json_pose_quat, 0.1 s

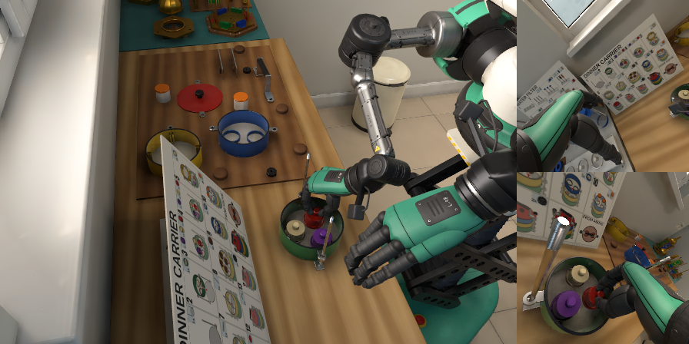R 499 61 55, 2 -6 -100, 76 -65 5, 7, tips 15 35 124, 24 57 125, 6 57 125, -10 43 56, -22 41 51. L 505 334 315, 0 0 -100, -100 0 0, 96, tips 15 12 123, 21 -106 124, 4 -106 125, -13 -107 122, -28 -104 102. Base. Camera 751 587 802, -14 -66 -74, -98 19 2
{"right": {"position": [0.499, 0.061, 0.055], "rotation": [0.031, 0.907, 0.420, -0.005], "gripper": 0.007, "thumb": [0.015, 0.035, 0.124], "index": [0.024, 0.057, 0.125], "middle": [0.006, 0.057, 0.125], "ring": [-0.010, 0.043, 0.056], "little": [-0.022, 0.041, 0.051]}, "left": {"position": [0.505, 0.334, 0.315], "rotation": [0.000, 0.707, -0.707, 0.000], "gripper": 0.096, "thumb": [0.015, 0.012, 0.123], "index": [0.021, -0.106, 0.124], "middle": [0.004, -0.106, 0.125], "ring": [-0.013, -0.107, 0.122], "little": [-0.028, -0.104, 0.102]}, "base": [0.000, 0.000, 0.000]}

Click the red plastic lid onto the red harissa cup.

{"right": {"position": [0.499, 0.058, 0.053], "rotation": [-0.004, 0.908, 0.420, 0.008], "gripper": 0.000, "thumb": [0.016, 0.047, 0.120], "index": [0.023, 0.051, 0.123], "middle": [0.006, 0.052, 0.122], "ring": [-0.010, 0.044, 0.055], "little": [-0.021, 0.041, 0.051]}}
